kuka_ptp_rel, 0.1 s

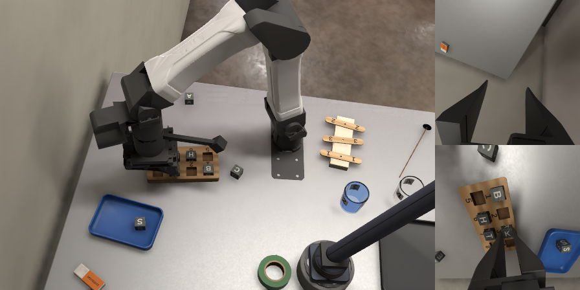R joints 21 10 114 56 90 16, 297 -195 34, -1 0 -100, -9 100 0, 19. L joints -17 -23 126 46 72 -9, 319 329 129, 57 -15 -81, 1 98 -18, 75. Camera 217 345 973, 0 -54 -84, -100 -4 3

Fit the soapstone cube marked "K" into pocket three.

R: PTP_REL {A1 0.01, A2 0.07, A3 0.20, A4 -0.28, A5 0.00, A6 0.00}
R: GRIP(15.4)
